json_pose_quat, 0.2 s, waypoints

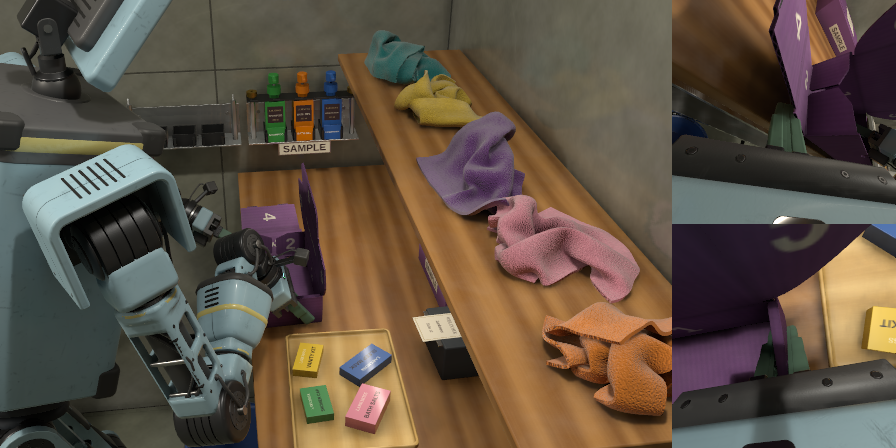R 420 -146 22, 55 -20 -81, -42 -90 -7, 9. L 450 131 26, 59 -66 -46, -31 -71 63, 0. Base. Camera -268 -1134 937, 52 68 -51, 80 -61 1
{"right": {"position": [0.420, -0.146, 0.022], "rotation": [0.036, 0.926, -0.217, 0.307], "gripper": 0.009}, "left": {"position": [0.450, 0.131, 0.026], "rotation": [0.380, 0.854, -0.023, 0.355], "gripper": 0.000}, "base": [0.000, 0.000, 0.000]}

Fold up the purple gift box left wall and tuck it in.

{"right": {"position": [0.421, -0.146, 0.007], "rotation": [0.083, 0.929, -0.197, 0.303], "gripper": 0.000}, "left": {"position": [0.461, 0.122, 0.039], "rotation": [0.440, 0.848, -0.008, 0.297], "gripper": 0.040}}
